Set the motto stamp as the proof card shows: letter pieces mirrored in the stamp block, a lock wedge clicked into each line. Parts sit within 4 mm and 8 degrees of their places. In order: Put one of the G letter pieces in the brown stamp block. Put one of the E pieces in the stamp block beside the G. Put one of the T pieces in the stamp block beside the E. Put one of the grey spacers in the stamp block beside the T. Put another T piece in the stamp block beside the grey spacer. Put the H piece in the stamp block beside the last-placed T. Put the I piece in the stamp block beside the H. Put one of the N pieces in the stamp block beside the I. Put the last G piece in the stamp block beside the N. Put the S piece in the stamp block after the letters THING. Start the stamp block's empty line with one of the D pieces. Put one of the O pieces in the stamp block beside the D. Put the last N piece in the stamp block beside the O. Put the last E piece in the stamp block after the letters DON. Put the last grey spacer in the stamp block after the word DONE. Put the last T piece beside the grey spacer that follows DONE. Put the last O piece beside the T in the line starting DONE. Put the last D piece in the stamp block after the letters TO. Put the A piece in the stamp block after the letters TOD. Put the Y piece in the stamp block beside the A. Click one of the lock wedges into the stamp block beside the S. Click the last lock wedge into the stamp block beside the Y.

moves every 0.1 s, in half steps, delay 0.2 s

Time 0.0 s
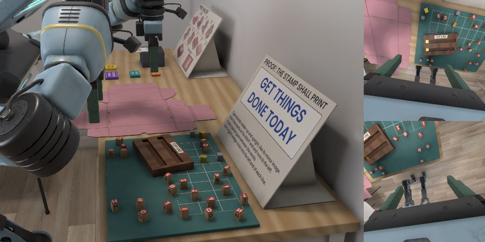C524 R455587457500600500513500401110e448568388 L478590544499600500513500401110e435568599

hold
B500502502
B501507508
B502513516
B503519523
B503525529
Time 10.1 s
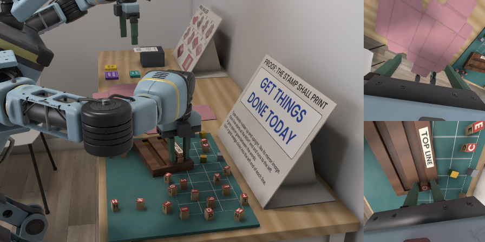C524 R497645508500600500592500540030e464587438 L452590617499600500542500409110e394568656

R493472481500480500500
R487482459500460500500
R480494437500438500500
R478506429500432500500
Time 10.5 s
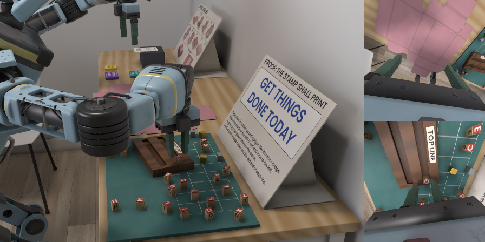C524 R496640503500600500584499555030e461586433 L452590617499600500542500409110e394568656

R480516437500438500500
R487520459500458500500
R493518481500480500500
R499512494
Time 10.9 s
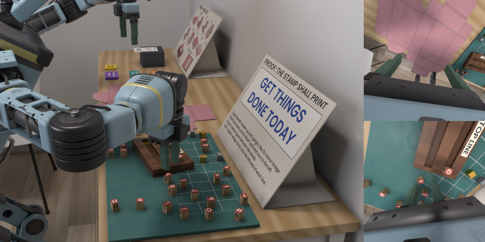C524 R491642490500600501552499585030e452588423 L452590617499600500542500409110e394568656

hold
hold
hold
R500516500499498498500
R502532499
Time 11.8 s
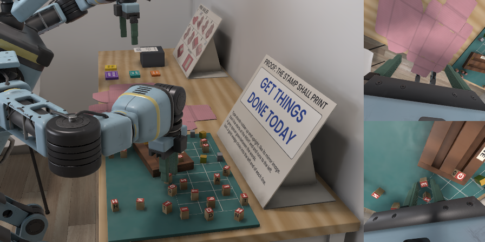C524 R491649489501600500549499587030e452589423 L452590617499600500542500409110e394568656

hold
R500498500
R499478498
R500454500500498500500
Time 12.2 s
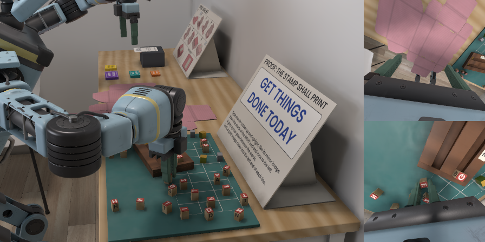C524 R491649489501600500549499587017e452589423 L452590617499600500542500409110e394568656

R500442504500488500500e504480502
R501444509500472500500
R502464518500444500500
R504488526498420501500
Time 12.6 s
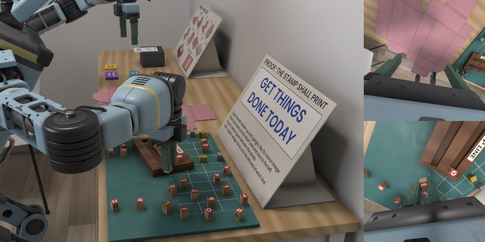C524 R492638490501600500539499592017e452586423 L452590617499600500542500409110e394568656

R505500532498408501500
R505500532500402500500
R505500532500400500500e520492521
R505500532500400500500
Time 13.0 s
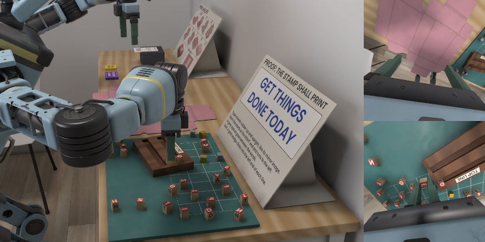C524 R493636496500600501473500596017e456586428 L452590617499600500542500409110e394568656

R505498532502400499500
R504500533502400499500
R504500533500400500500
R505502532500402500500e518496526
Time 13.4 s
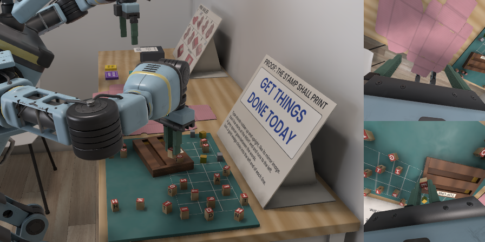C524 R494636504500600501414499550017e461585433 L452590617499600500542500409110e394568656

R505504532500404500500e518492529
R504504530500408500500
R504506521502430499500
R501508513502456499500
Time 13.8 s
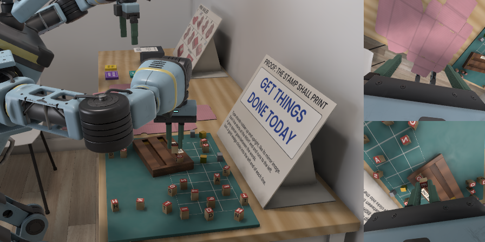C524 R495637511499600501402499480017e465585439 L452590617500600500542500409110e394567656

R501504506500478500500
hold
R500500500
hold
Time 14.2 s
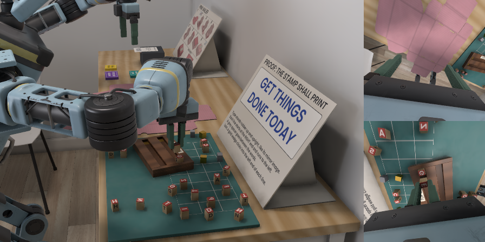C524 R495638512499600501409499459017e466586441 L452590617499600500542500409110e394568656

R500502500
R500516500499500498500
R502532499500500496500
R502534496
R503528493
R502516496
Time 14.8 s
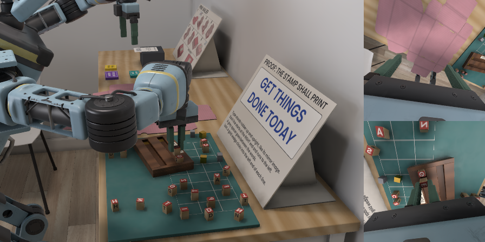C524 R495642512501600501409501459017e465588440 L452590617499600500542500409110e394568656

R502506499500500500510
hold
hold
hold
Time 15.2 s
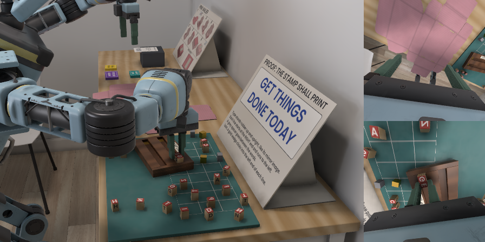C524 R496645511501600501409501460028e465588440 L452590617499600500542500409110e394568656

R498498501
R498490501
R501480497
R510474489500502500500
R521474478500504500500
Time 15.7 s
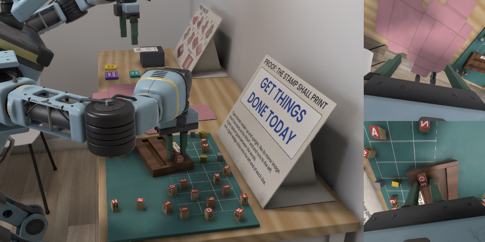C524 R496644511501600501409501459027e465588440 L452590617499600500542500409110e394568656

R541484456500506500500
R562496436500510500500
R572500426500510500500e489496481
R574500422500510500500e492494486
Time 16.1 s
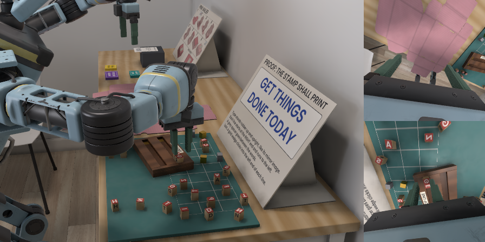C524 R502640504501600501407501463027e463587436 L452590617499600500542500409110e394568656

R574498422500512500500e496498493
R576498421499512498500
R576502421499510498500
R574504422500510500500
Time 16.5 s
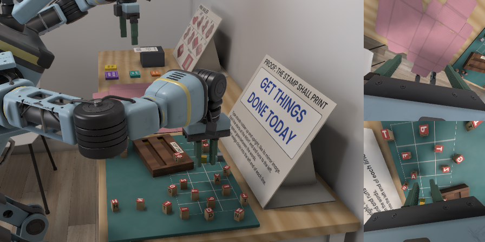C524 R519639487500600501404501471027e462586434 L452590617499600500542500409110e394568656

R566510432500510500500
R553518444499508498500
R533520466
R516516488499502498500
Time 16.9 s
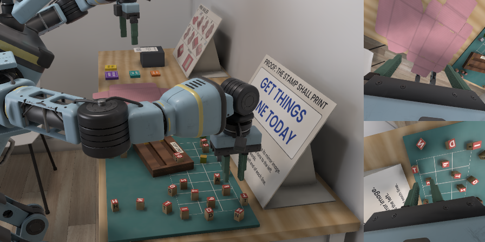C524 R534641470500600501402500478027e464588438 L452590617499600500542500409110e394568656

R505510497
hold
hold
hold
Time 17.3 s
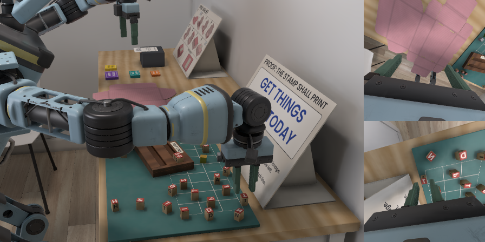C524 R537644467501600500402501480027e465588439 L452590617499600500542500409110e394568656

R502518499
R502532496
R503528498
R500516500500500500484
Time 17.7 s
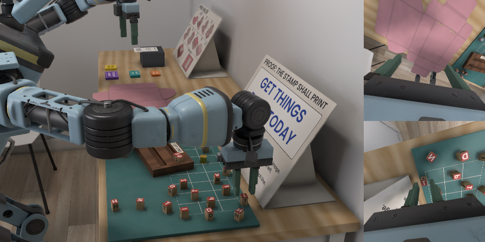C524 R538647467501600500402501480027e465590439 L452590617499600500542500409110e394568656

R500506500
R500502500
hold
R500496500
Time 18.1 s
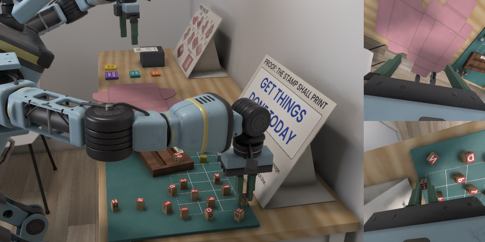C524 R538649467501600500402501480014e465591439 L452590617499600500542500409110e394568656

R500478500
R498456501500498500500
R490442511500490500500e498474497
R480442524500478500500
R460464546500454500500
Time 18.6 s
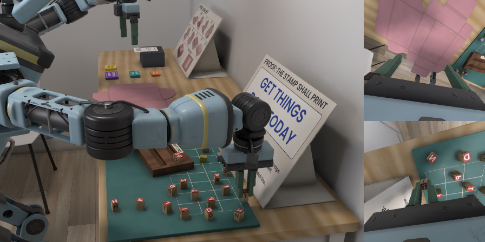C524 R537643467501600500402501478014e464587438 L452590617499600500542500409110e394568656

R440488567498432501500
R430498578498422501500
R428500582501418502500
R425502584501416502500
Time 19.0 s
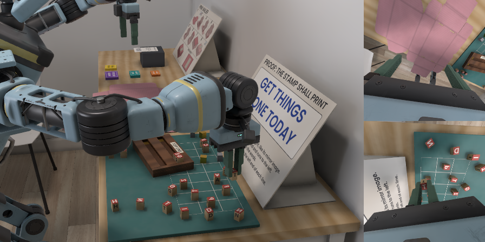C524 R527636479501600500419501442014e462586435 L452590617499600500542500409110e394568656

R426502585500414500500e504494507
R426500585500414500500
R426500585501416502500
R428506582499418503500
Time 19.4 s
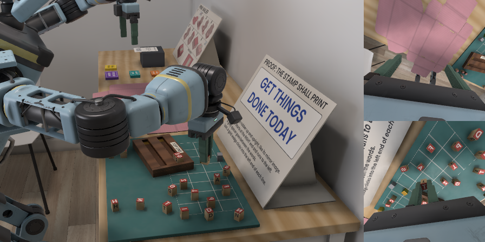C524 R511636497501600500470501405014e463585437 L452590617499600500542500409110e394567656

R432506577500422500500
R448506557500442500500
R466506537501464502500e511494522
R484504517501484502500e506494513
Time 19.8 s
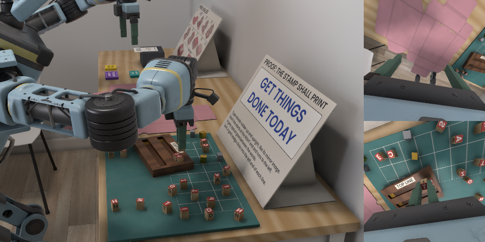C524 R496637515501600500530500404014e467586443 L452590617499600500542500409110e394568656

R496502505
hold
R500500500500500500500
R502502499
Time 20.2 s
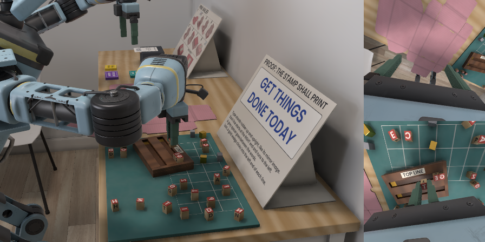C524 R493638518500600501540501408014e468585444 L452590617499600500542500409110e394567656

R502516499
R501530497499500498500
R501532495
R504526495
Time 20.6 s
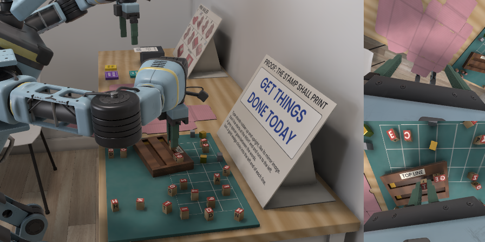C524 R493641518500600500540500409014e468587444 L452590617499600500542500409110e394567656

R502518496
R501508497500500500514
R502500499500500500505
hold
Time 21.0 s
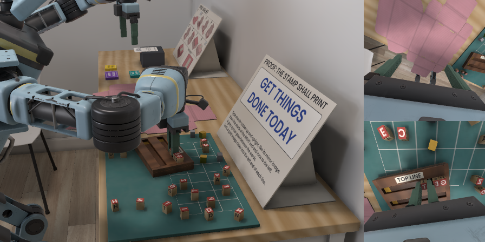C524 R493645517500600500540500409017e467588444 L452590617499600500542500409110e394567656

R500500500
R498498501
R500490500
R500480500
R504474500
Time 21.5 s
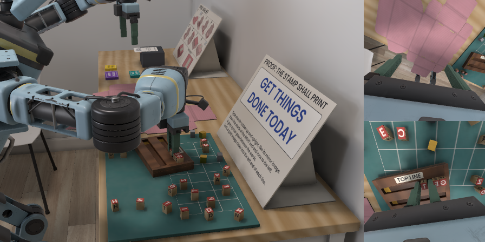C524 R493645517500600500540500409019e467588444 L452590617499600500542500409110e394567656

R513474502500504500500
R538484505500514500500
R567494506500524500511
R591500507500530500500
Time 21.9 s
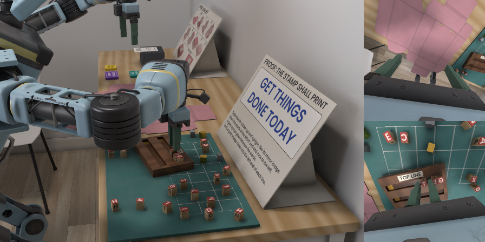C524 R496640517501600500538500407019e468587445 L452590617499600500542500409110e394567656

R601502508500534500500e521496550
R594510508500532500500e521498553
R580516508500528500500e518506552
R550518505501518497500e512504535
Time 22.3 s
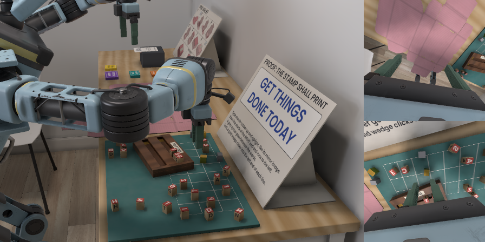C524 R516640519500600500515500401030e473587456 L452590617499600500542501409110e394569656

R523520503501508497500
R507512500
hold
hold
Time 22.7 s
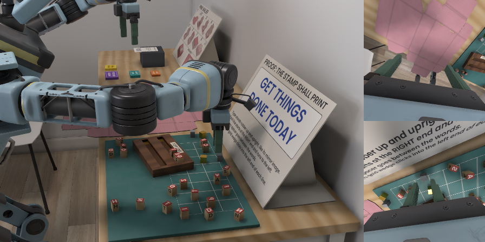C524 R525644519500600500504500400030e474588461 L452590617499600500542500409110e394568656

R502516499
R504532500
R503530501
R500516500500498500484
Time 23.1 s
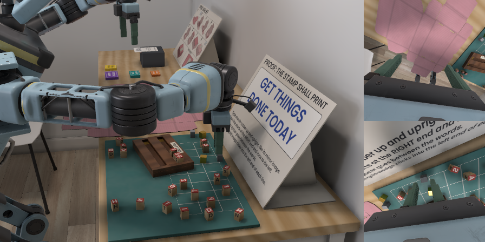C524 R525646519501600500504500400030e474589461 L452590617499600500542500409110e394568656

hold
hold
hold
R501496502
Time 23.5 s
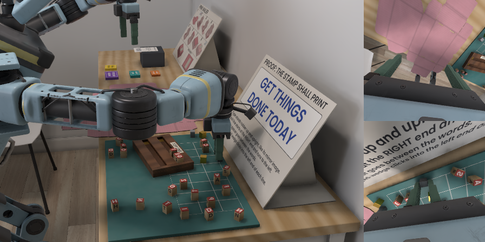C524 R525650519501600500505500400017e474590461 L452590617499600500542500409110e394568656

R500478500
R498456501500502500500
R488442500500512500500
R475442501500524500500
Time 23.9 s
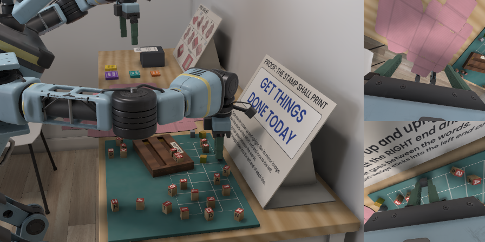C524 R525646519501600500505500400017e474588461 L452590617499600500542500409110e394568656

R453464503500548500500
R430488505500570500500
R421500506500580500500
R420500507500582500500e487494468
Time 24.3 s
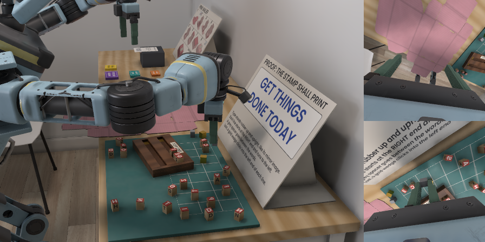C524 R517637520501600500477500403017e472585455 L452590617499600500542500409110e394568656

R417504506501582502500e490494476
R417506506501582502500e490498476
R433510506499566503500
R455506504501546502500
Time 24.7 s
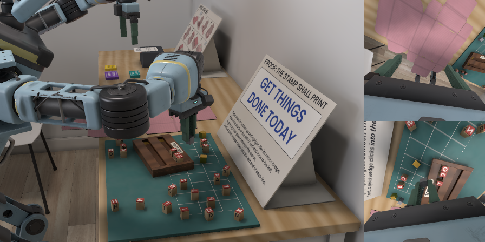C524 R499637522502600500424501435017e470584449 L452590617499600500542500409110e394568656

R478504502501524502500
hold
hold
R500518500500500500500
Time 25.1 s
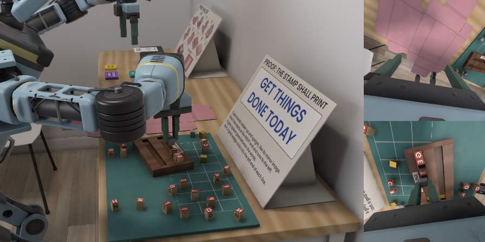C524 R491638522501600500409501459017e470585448 L452590617499600500542500409110e394568656

R500534500
R502534499
R503524498
R505514490502502499500
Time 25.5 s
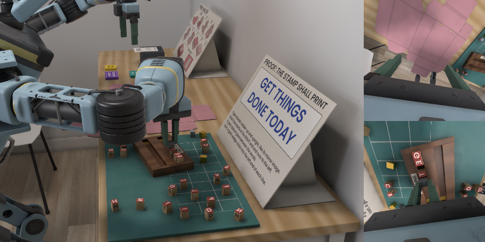C524 R491643522501600500409500459017e470587448 L452590617499600500542500409110e394568656

R507506481
R507502481
R506500487
R503500493
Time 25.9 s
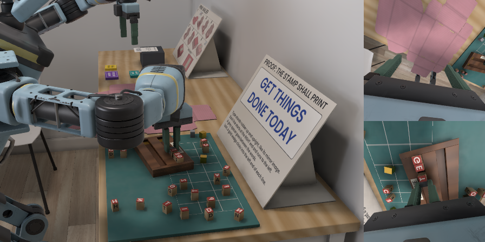C524 R492645520501600500408501460017e468588445 L452590617499600500542500409110e394568656

R502502499498500501513
R500502500
hold
hold
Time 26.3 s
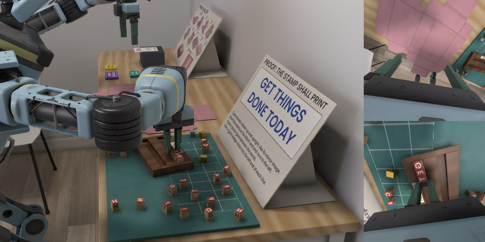C524 R493646518501600500408500460027e468588445 L452590617499600500542500409110e394568656

R500498500
R500488500
R501478497
R503474486502502499500
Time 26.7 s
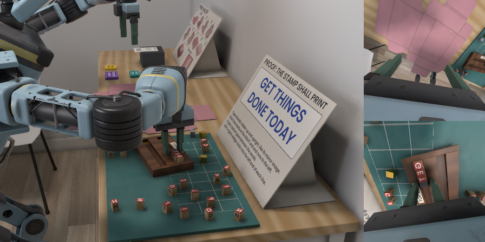C524 R493645518501600500408500460030e468588445 L452590617499600500542500409110e394568656

R510474470500506500500
R520484441500512500500e476492456
R528494412500518500500e465494442
R532500396500522500500e456500436
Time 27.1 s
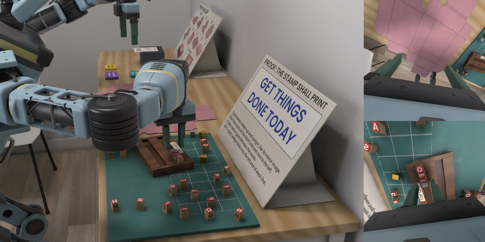C524 R495640511501600500406501465030e465586439 L452590617499600500542500409110e394568656

R533500393500524500500
R533502393500524500500
R534504395500524500500
R530508404500520500500
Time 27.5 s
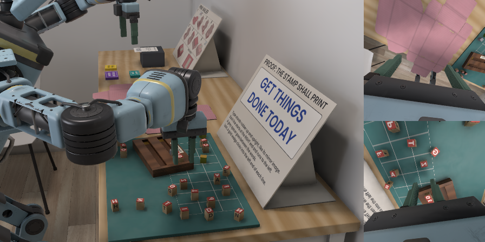C524 R502640488501600500402501482030e455587426 L452590617499600500542500409110e394567656

R525516422498516501500
R516520453498510501500
R508518479
R503510493499502498500
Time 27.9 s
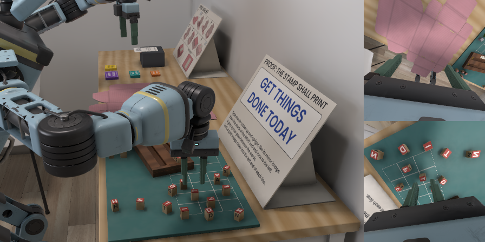C524 R508643471500600500400500494030e449588420 L452590617499600500542500409110e394567656

hold
hold
hold
R499516503
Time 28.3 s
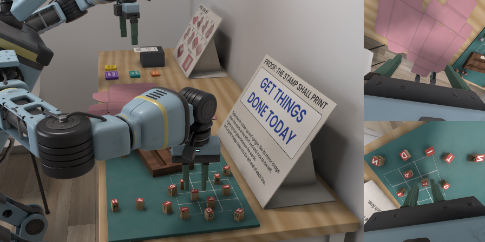C524 R508644470501600500400501495030e449588420 L452590617499600500542500409110e394567656

R499530503503500501500
R500526500
R499514498500500500484
R500506500
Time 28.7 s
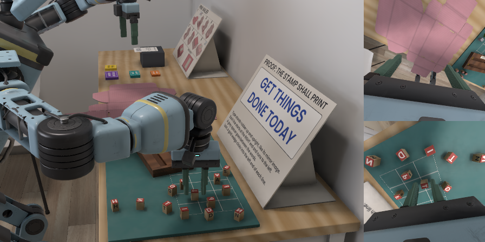C524 R508649470500600501400500495030e449589420 L452590617499600500542500409110e394567656

hold
hold
R500496500
R500478500
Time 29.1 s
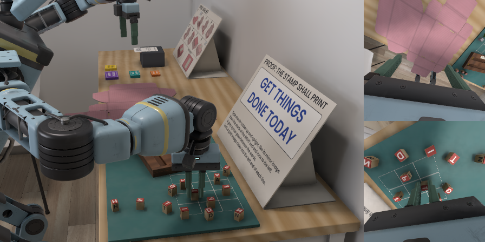C524 R508649470500600500400500495017e449589420 L452590617499600500542500409110e394567656

R498456501500502500500
R496444509500514500500
R494444520500530500500
R488464538500556500500
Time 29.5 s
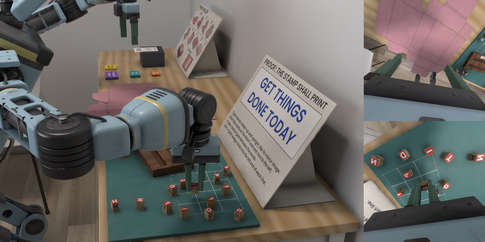C524 R507641471501600500400501500017e449588420 L452590617499600500542500409110e394567656

R483488553500580500500e518492515
R480500559500590500500e521490520
R481498561500594500500
R481500561501594502500
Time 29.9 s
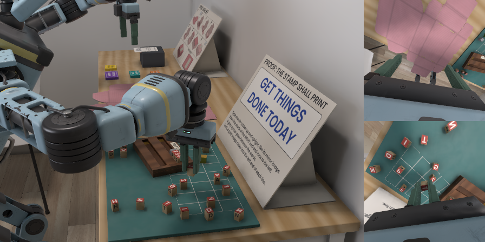C524 R504637481501600500414501551017e452586423 L452590617499600500542500409110e394568656

R480502559501592502500
R480500559500594500500
R480500559500592500500e526490531
R479500562500592500500
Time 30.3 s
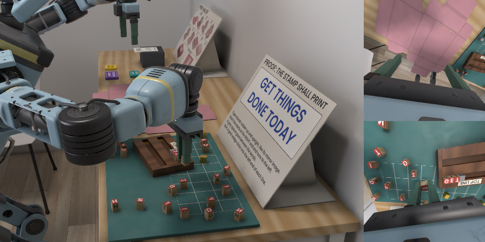C524 R500636495501600499469501595017e458586430 L452590617499600500542500409110e394568656

R481498561500594500500
R479500562502594499500
R480502559502594499500
R481504561501594502500
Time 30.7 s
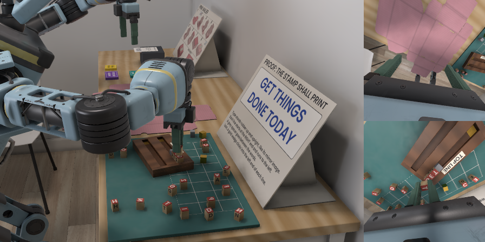C524 R495636508501600499538501592017e464584438 L452590617499600500542500409110e394568656

R480506559501590502500
R484506547500572500500e517496536
R491506531500548500500e511492526
R495504515501526502500
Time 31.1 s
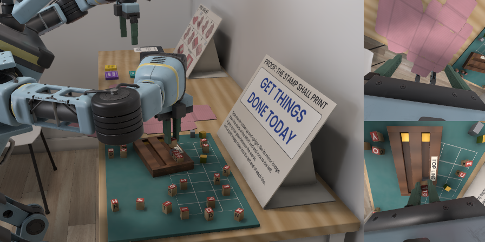C524 R491637521500600499586501551017e469584447 L452590617499600500542500409110e394568656

hold
hold
hold
R500516500501498497500
